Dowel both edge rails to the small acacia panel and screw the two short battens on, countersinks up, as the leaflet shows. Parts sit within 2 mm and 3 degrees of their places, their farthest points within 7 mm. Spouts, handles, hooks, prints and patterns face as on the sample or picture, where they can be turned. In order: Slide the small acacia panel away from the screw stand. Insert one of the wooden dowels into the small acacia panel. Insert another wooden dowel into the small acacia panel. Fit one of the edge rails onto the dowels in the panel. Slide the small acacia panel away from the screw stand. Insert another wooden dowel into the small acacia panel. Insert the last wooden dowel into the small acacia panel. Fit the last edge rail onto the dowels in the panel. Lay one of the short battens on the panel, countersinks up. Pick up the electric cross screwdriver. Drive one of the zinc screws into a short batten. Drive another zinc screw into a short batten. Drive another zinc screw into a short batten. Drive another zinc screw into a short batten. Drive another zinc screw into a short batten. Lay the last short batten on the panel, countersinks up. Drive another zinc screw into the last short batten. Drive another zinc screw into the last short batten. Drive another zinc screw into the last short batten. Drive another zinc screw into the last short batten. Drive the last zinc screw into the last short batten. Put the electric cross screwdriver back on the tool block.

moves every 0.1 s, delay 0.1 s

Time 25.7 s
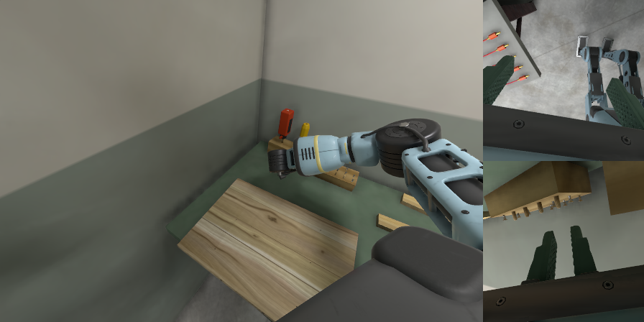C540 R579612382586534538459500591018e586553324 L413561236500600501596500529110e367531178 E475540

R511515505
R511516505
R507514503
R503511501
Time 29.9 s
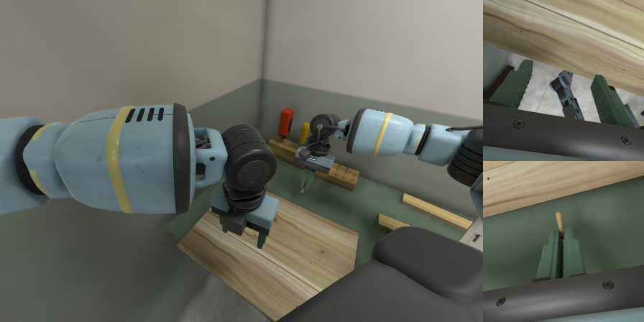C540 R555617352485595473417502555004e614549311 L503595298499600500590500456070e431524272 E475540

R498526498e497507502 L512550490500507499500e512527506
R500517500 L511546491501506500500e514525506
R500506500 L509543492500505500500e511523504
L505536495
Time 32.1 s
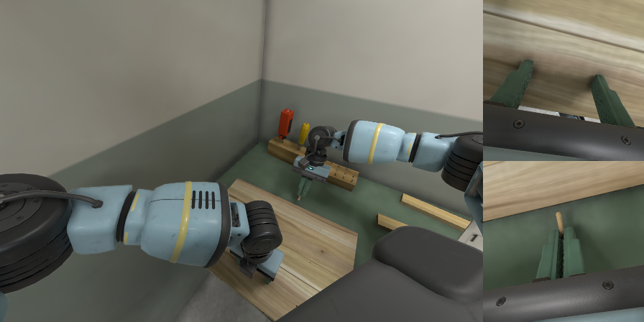C540 R555626351482594471416500554004e613552311 L509628293500600500584500446070e439544276 E475540

R514514489501499500500
R507509493
R501504495
R498501496
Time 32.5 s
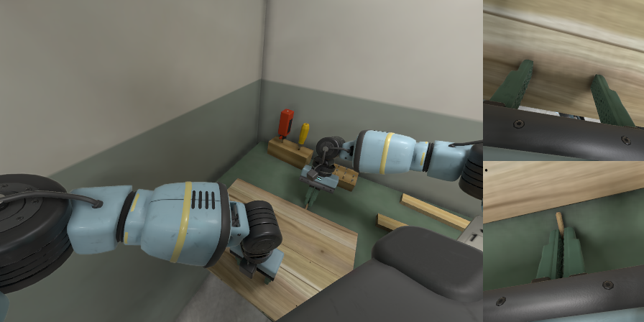C540 R561632346482594472416500554004e618553307 L509628293500600500584500446070e439544276 E475540

R497500497
R498500499
R499501499499500501500
R500501500
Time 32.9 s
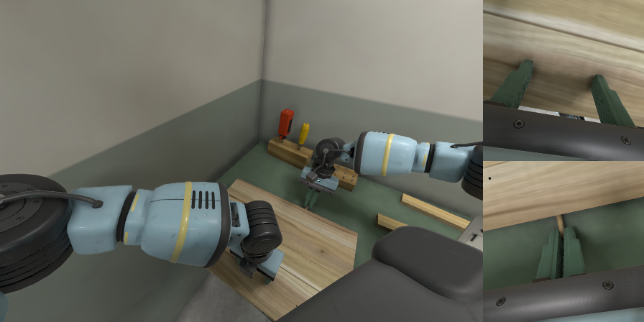C540 R560632344482594472416500554004e619553307 L509628293500600500584500446070e439544276 E475540

hold
R500501500
R498501498
R496501495
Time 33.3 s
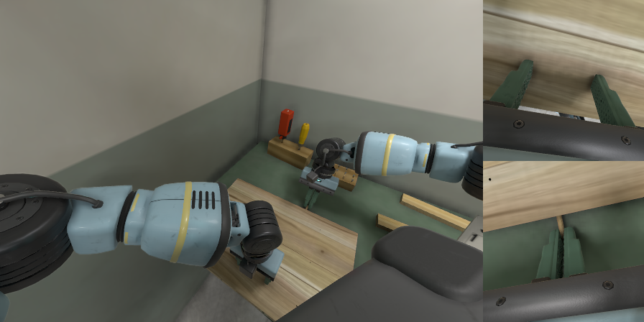C540 R560632344481594472416499554004e619553307 L509628293500600500584500446070e439544276 E475540

R495501493
R495501492
R494501490
R493501489
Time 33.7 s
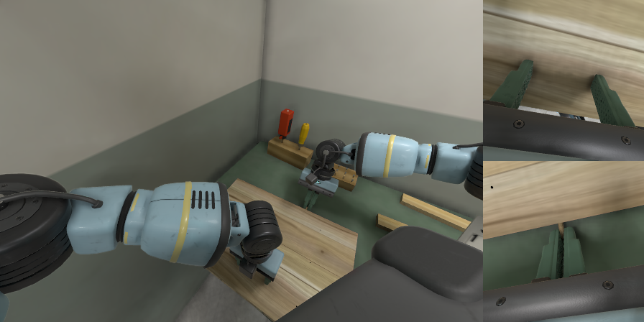C540 R558632342482594473416499554004e619553306 L509628293500600500584500446070e439544276 E475540

hold
hold
R495501493
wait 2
R493501491 L500514500
R492502489 L500515500
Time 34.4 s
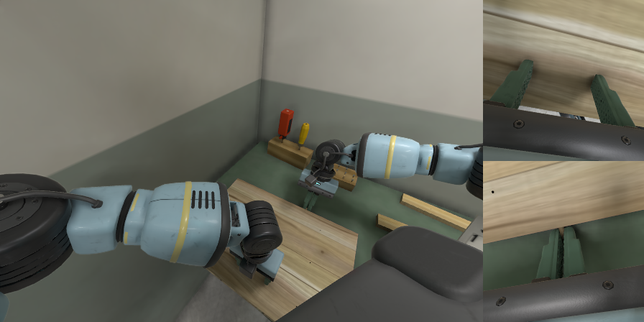C540 R558632341482595473416499554004e620553305 L509628293500600500584500446070e439544276 E475540

hold
R491502489 L500515501500500500500
L500515501
hold
R492502491
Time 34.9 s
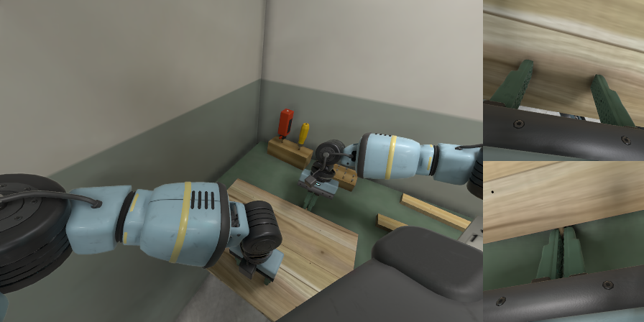C540 R558632341483595474416500554004e620553305 L509628293500600500584500446070e439544276 E475540

R495502495
R499502499497499502514
R500502500
hold
hold
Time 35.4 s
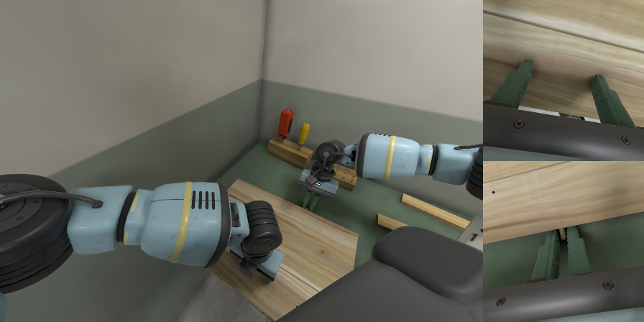C540 R558632341482595473416500554018e620553306 L509628293500600500584500446070e439544276 E475540

hold
hold
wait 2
R501502502
hold
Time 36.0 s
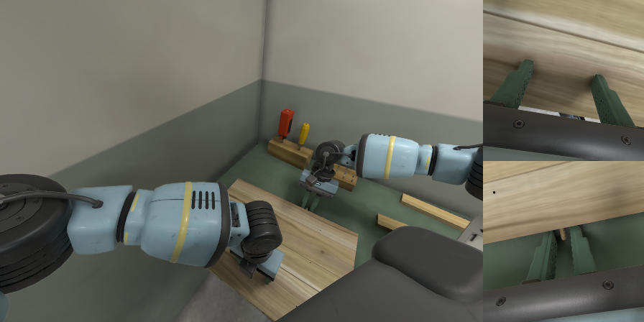C540 R558632341481594472416499554018e620553306 L509628293500600500584500446070e439544276 E475540

hold
hold
R504484507500501498500
R508470512501501496500
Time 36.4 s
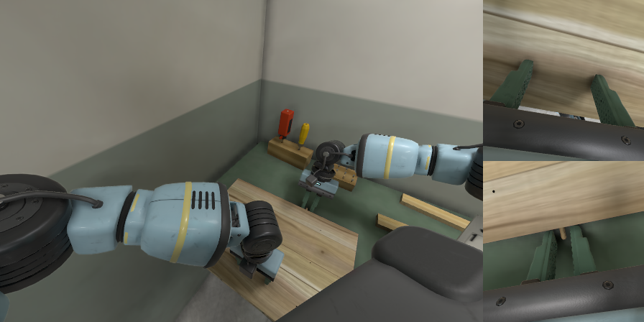C540 R559631341482594472416500554018e620553306 L509628293500600500584500446070e439544276 E475540

R510477515504503492500
R511493515507505487500
R510499515508505485500
R511500516508505484500
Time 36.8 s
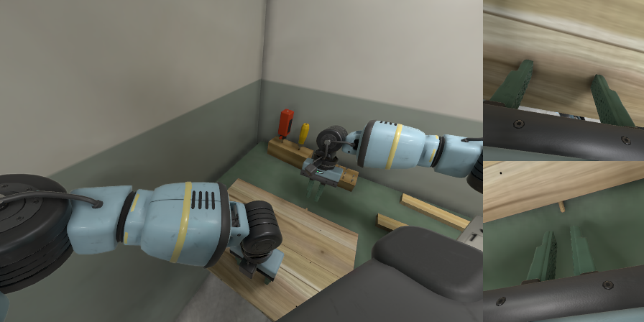C540 R563623347495598480419508559018e620551306 L509628293500600500584500446070e439544276 E475540

R511500516508505484500
R511499515508505485500
R511498515509505485500e491495508
R511499515509505485500
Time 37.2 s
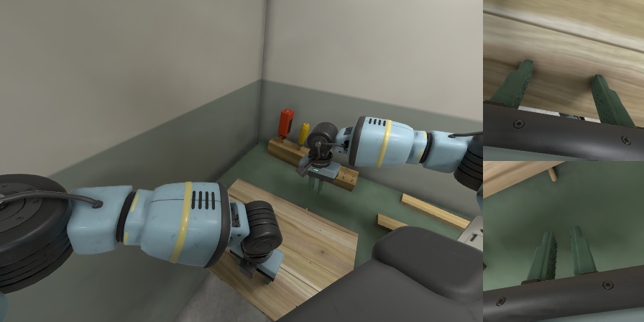C540 R568622353517598492427518566018e616550309 L509628293500600500584500446070e439544276 E475540

R510498515509505485500
R511498515510505486500
R511498516511505486500
R511498515511504486500
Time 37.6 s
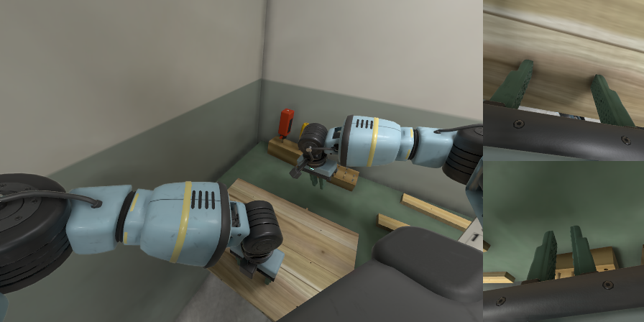C540 R572620359538592504437523574018e612549313 L509628293500600500584500446070e439544276 E475540

R510498515511504486500
R510498515511504487500
R510497515512504487500
R511497515513504487500
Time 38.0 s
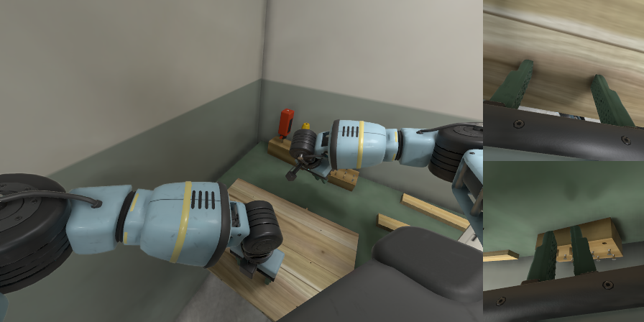C540 R577619365557580516447521582018e607549316 L509628293500600500584500446070e439544276 E475540

R510497515513503487500
R510497515512502487500e487500507
R510496515513502488500
R509496515514502488500
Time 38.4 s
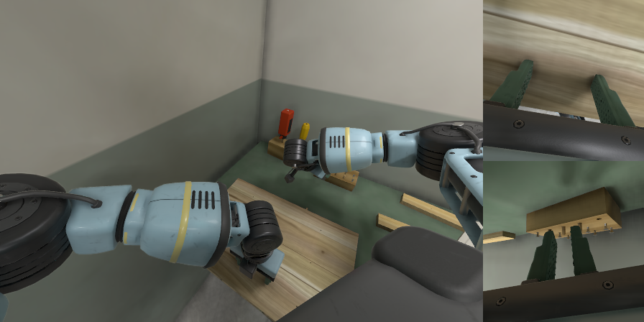C540 R581616371573563528454515588018e602550319 L509628293500600500584500446070e439544276 E475540

R509497514514502488500
R508496514513502489500
R508496513512502490500
R507497511510501491500
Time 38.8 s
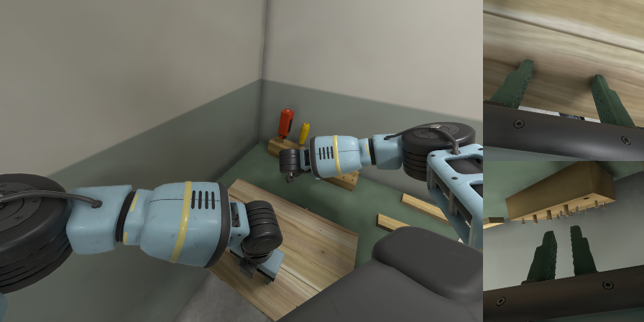C540 R585614377583543536458503591018e597552321 L509628293500600501584500446070e439544276 E475540

R504499507506500494500
hold
hold
hold
R506509503
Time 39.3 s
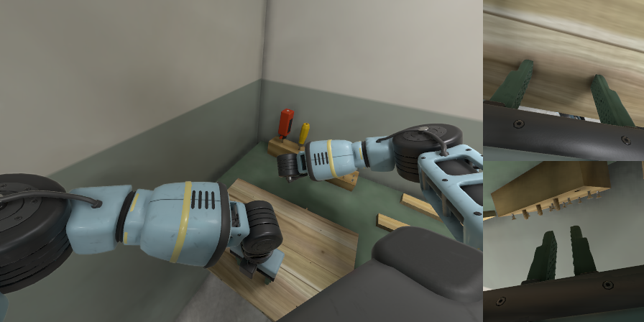C540 R586613379586534539459499591018e594554322 L509628293500600501584500446070e439544276 E475540

R511516505499501501500
R510517505
R506514504499500500500
R502512503
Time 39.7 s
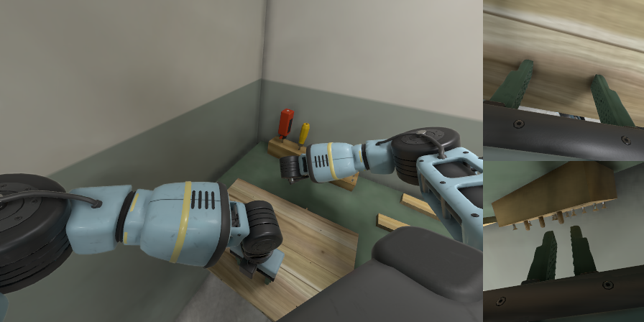C540 R590618380586535538460500592018e594556322 L509628293500600500584500446070e439544276 E475540

R500510501
R500507501
hold
hold
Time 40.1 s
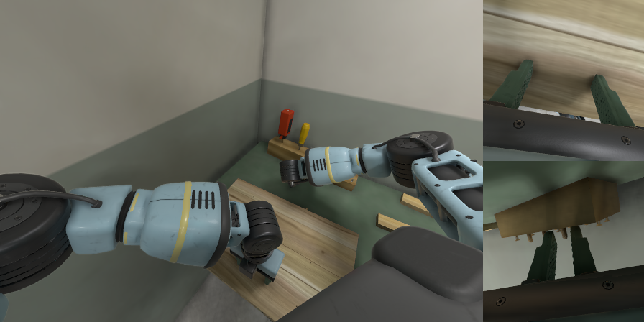C540 R590621380586534538460500591018e593558322 L509628293500600501584500446070e439544276 E475540

R500501502500500500482
hold
hold
hold
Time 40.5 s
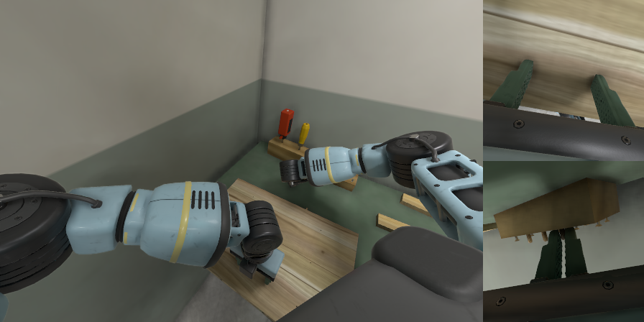C540 R590621380586534538460500591005e593558322 L509628293500600500584500446070e439544276 E475540

hold
hold
hold
hold
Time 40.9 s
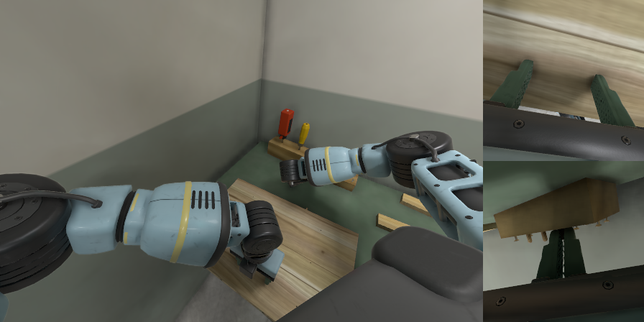C540 R590621380586534538460500591004e593558322 L509628293500600500584500446070e439544276 E475540

hold
R501493501
R500484501
R498477501498500502500
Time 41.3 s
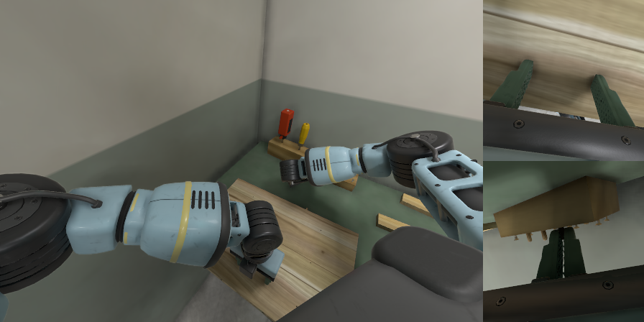C540 R590620380586534538459500591004e594557322 L509628293500600500584500446070e439544276 E475540

R495476500495499504500
R488487499491499507500e505485499
R482500498488499510500e499490501
R478506498487498511500e498494501
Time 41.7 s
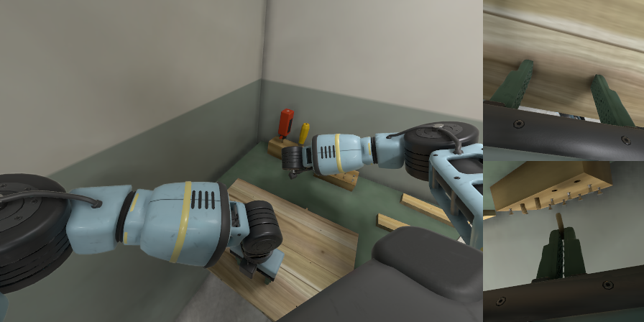C540 R587611379583542536458504591004e597551321 L509628293500600501584500446070e439544276 E475540

R478506497486498512500
R479506496486498512500
R479506496486498513500
R478506496487498513500
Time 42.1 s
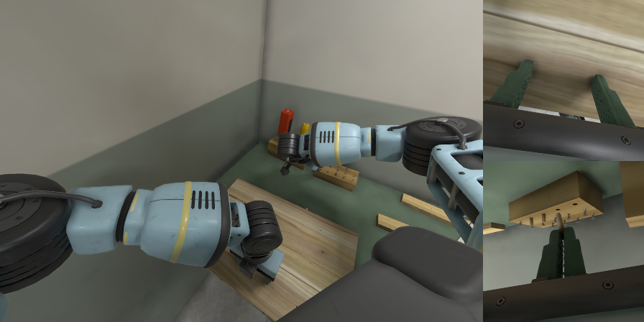C540 R577613377573563528454514588004e596549322 L509628293500600501584500446070e439544276 E475540

R478505497487497513500
R478505497487497513500
R477505496488497513500
R477505496488496513500
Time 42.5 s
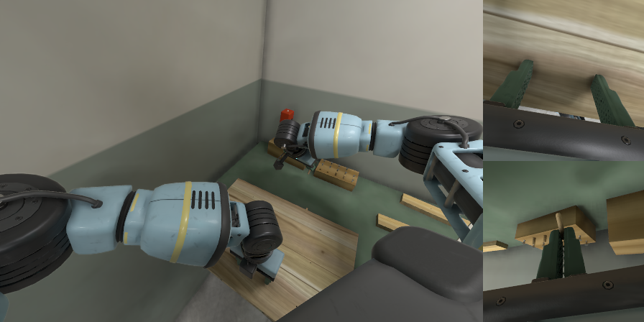C540 R568614375558580516447521582004e595549322 L509628293500600500584500446070e439544276 E475540

R478505496488495513500
R478504496489495514500
R477504496489496514500
R477504495489496515500
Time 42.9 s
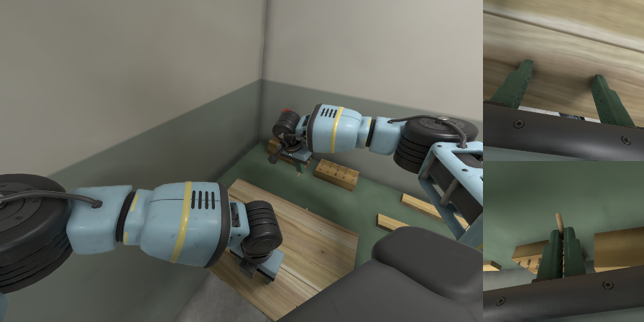C540 R557615373539592504437523574004e594549323 L509628293500600500584500446070e439544276 E475540

R477504496490495515500e499500500
R478503496491495515500
R477502496491495515500
R477503496491495515500
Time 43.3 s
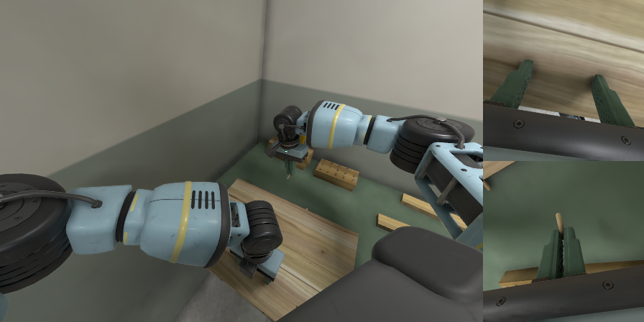C540 R547616370518598492428519567004e593550323 L509628293500600501584500446070e439544276 E475540

R477503496491495515500
R477502496492495516500
R477503496492496516500
R480508497493496514500
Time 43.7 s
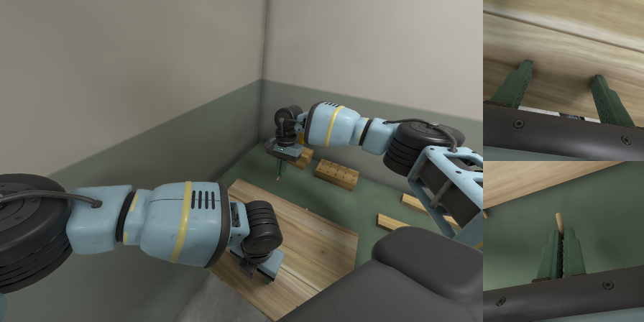C540 R536617368496598480420509559004e591553324 L509628293500600501584500446070e439544276 E475540

R484515498494496511500
R491523499496498506500
R497527500
R500519501
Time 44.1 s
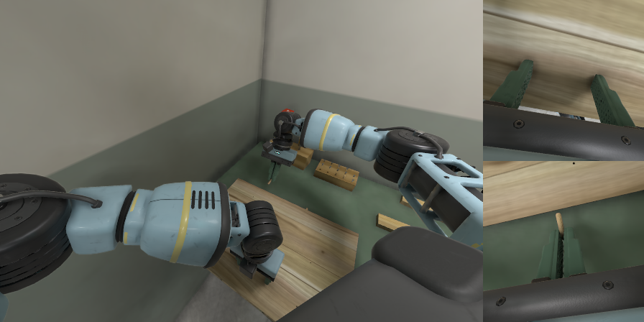C540 R529622366481594471416500555004e588558324 L509628293500600500584500446070e439544276 E475540

hold
hold
hold
R508506498 L500514501
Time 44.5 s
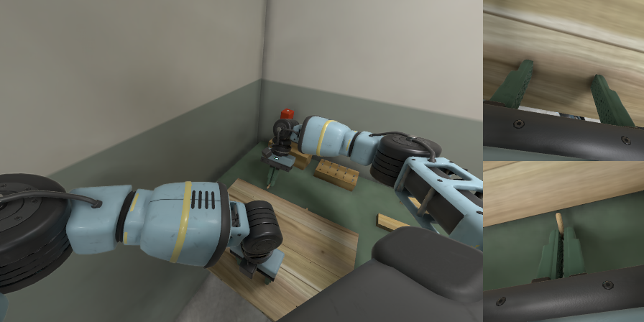C540 R529627366481594471416500555004e587560324 L509628293500600501584500446070e439544276 E475540

R515511494501500500500
R517513492 L500513501
R514512492
R507508494
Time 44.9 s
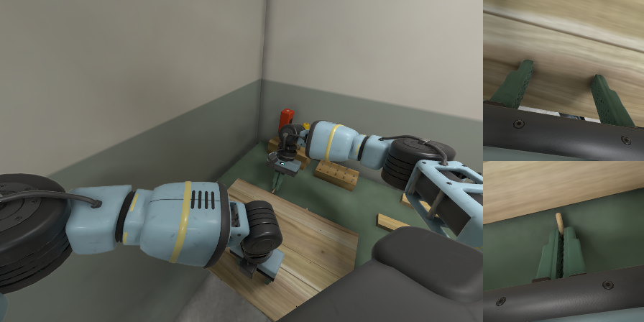C540 R535631363481594472416500555004e592561322 L509628293500600500584500446070e439544276 E475540

R501503496
R498501496
R498501496
R498501498
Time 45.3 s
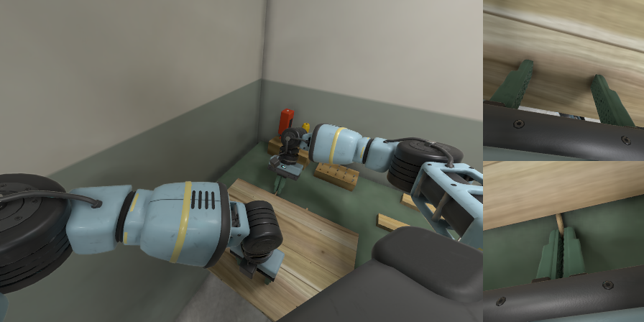C540 R535632360481594472416500555004e595561320 L509628293500600500584500446070e439544276 E475540

hold
hold
R498502497
R496502493
R494501491
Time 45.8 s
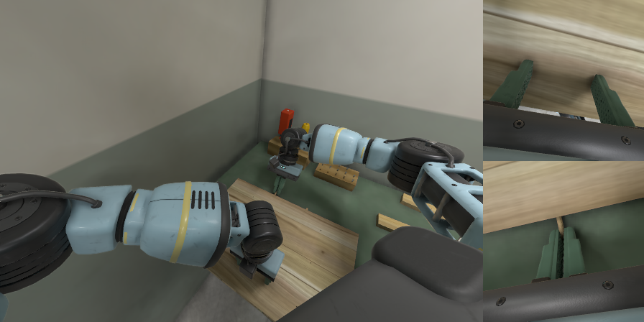C540 R535632359481594472416500555004e596561320 L509628293500600500584500446070e439544276 E475540

R493501490
R493501489
R492501487
L500513501
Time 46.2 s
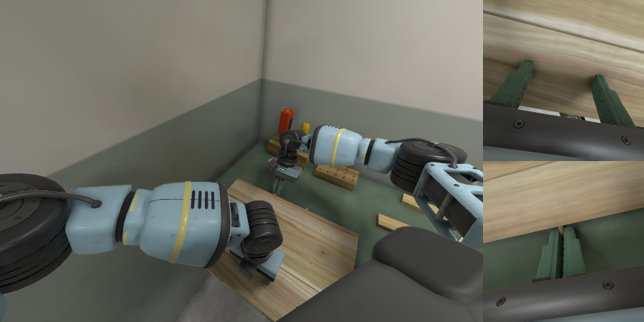C540 R533632357482595473417499555004e596561319 L509628293500600500584500446070e439544276 E475540

R493501489
hold
hold
L500514501
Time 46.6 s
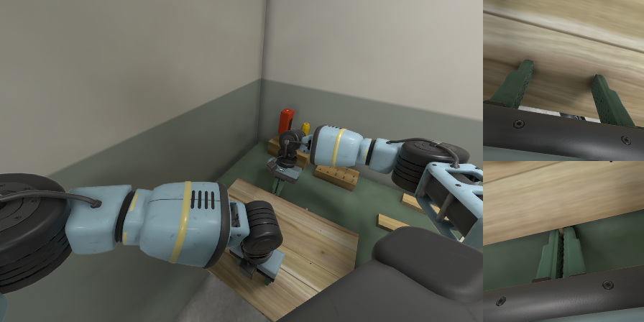C540 R533632357482595475417499555004e597561319 L509628292500600500584500446070e439544276 E475540

R493502489 L500515501
hold
hold
R492502489
hold
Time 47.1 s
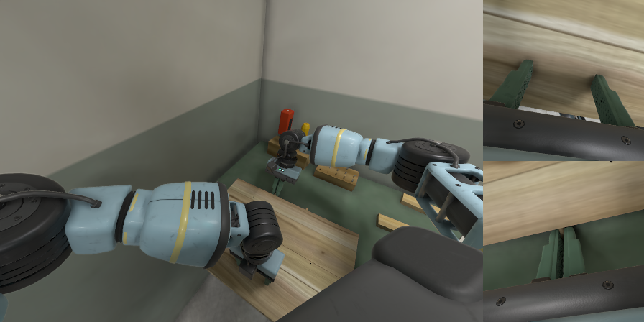C540 R533632357482595475417499555004e597561319 L509628292500600500584500446070e439544276 E475540

R493502490
R496502495
R500502500496499502514
R501502501
hold
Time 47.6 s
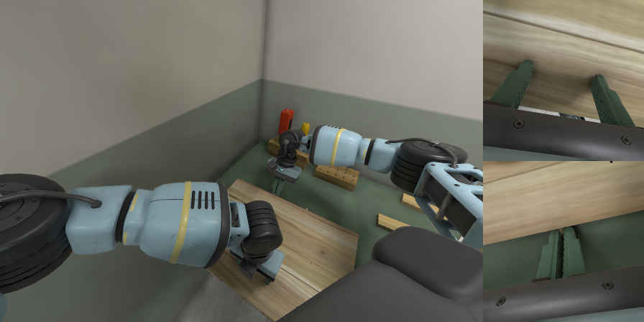C540 R533631357482595473416499555008e597561320 L509628293500600501584500446070e439544276 E475540

hold
hold
hold
R506483504500501499500
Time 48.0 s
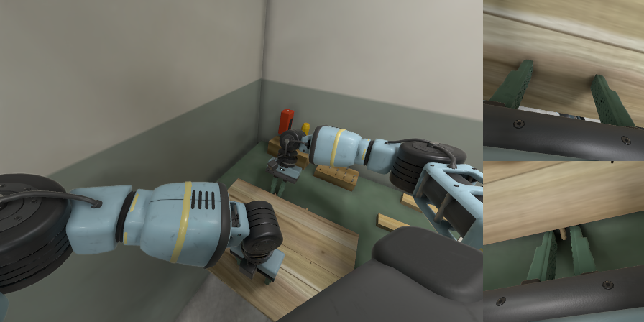C540 R533632357481594472416499555018e596562320 L509628293500600500584500446070e439544276 E475540

R515466506500503498540
R530465500499508495540e523479492
R542474491498513491536e531480486
R548478488498516490500
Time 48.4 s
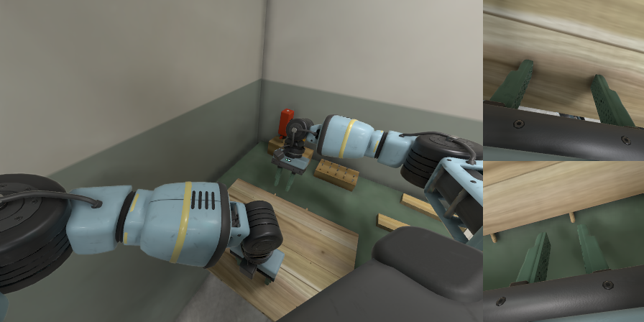C540 R540621357483595473420503560041e602556318 L509628293500600501584500446070e439544276 E475540

R550479487498516490500
R550480487499516489500
R549481487499516489500
R550483487499516490500
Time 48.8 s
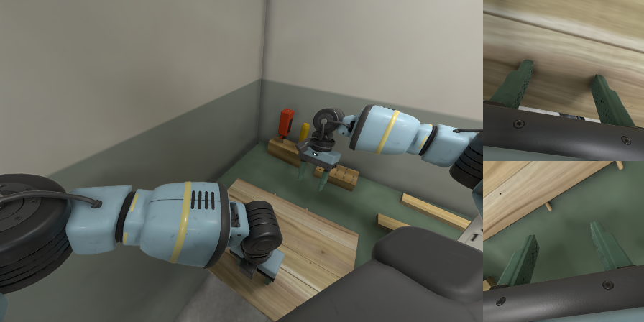C540 R561610351492596474438515577063e617550309 L509628293500600501584500446070e439544276 E475540

R551485487499516490500
R552487486500516489500
R552489486500516489500
R553491486501516490500
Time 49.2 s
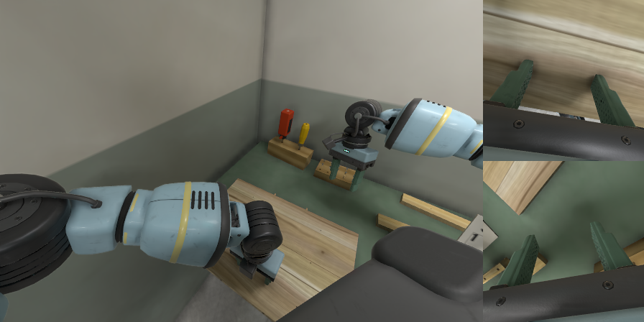C540 R583603344501597475462523590063e629546296 L509628293500600501584500446070e439544276 E475540

R553494485502516490500
R553496485502516490500
R554497485502516490500
R554500485502516490500
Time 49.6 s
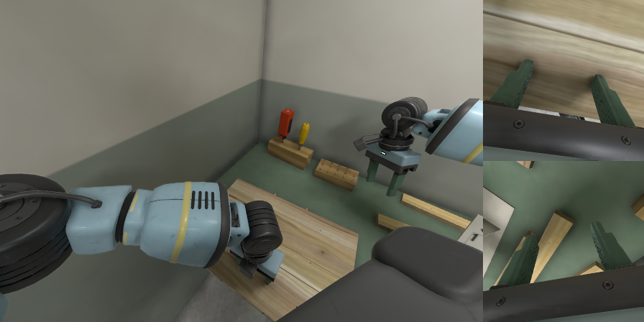C540 R607599337510597477489524596063e638545282 L509628293500600500584500446070e439544276 E475540

R553502485503516490500e512501471
R553504486503516490500
R553507487504516490500
R553510486504516490500
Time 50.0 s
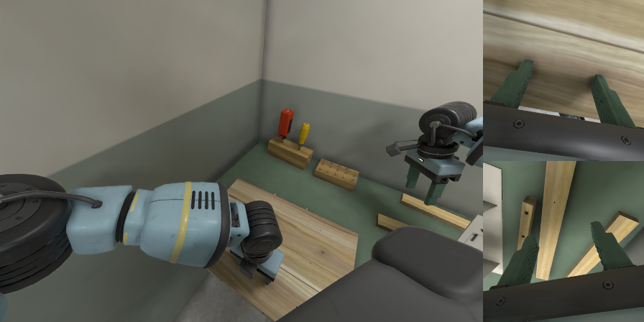C540 R630599329518596478517519597063e643544269 L509628293500600501584500446070e439544276 E475540

R553511487505516490500
R553513487505515490500
R552515488505515491500e503501481
R552516488506515491500
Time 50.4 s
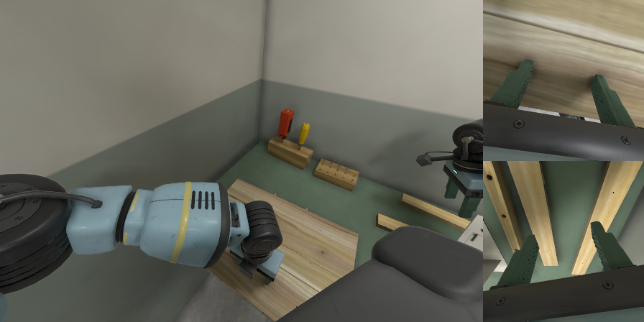C540 R653604322528594479542508591063e645542258 L509628293500600500584500446070e439544276 E475540

R551516488506515490500
R547515488505514491500
R539513491505512493500
R523508495503507496500
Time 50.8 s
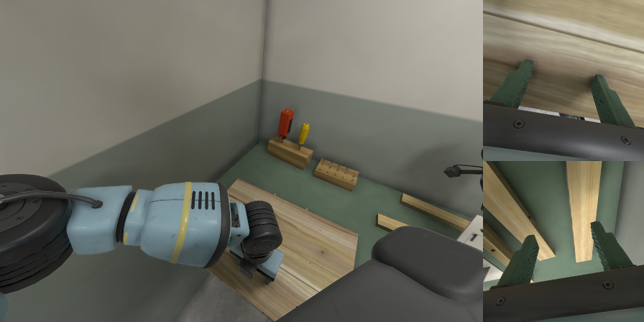C540 R675610316535591479561494579063e646542254 L509628293500600500584500446070e439544276 E475540

hold
R501501502
hold
R500503503
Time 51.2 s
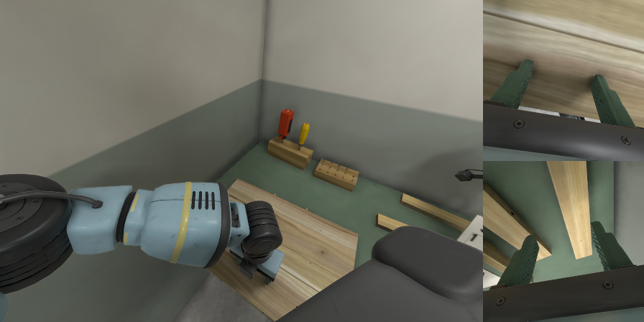C540 R681612314537590480566489575063e646542253 L509628293500600500584500446070e439544276 E475540

R502514509e499506510
R505525514499500499500e497507519
R506529516e496507523 Le502506500
R506527513
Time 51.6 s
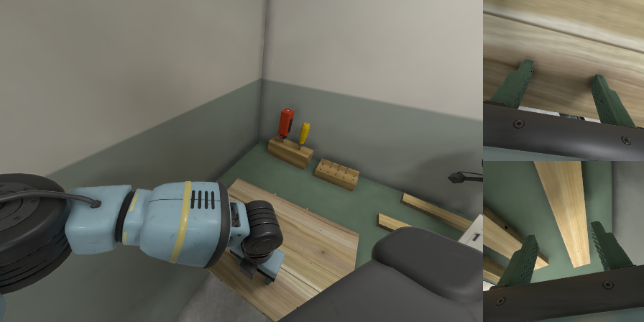C540 R682618317538590479566490575063e645543257 L509627293500600501584500446070e439544276 E475540

R506521508
R506518502
R506515499
R505513499
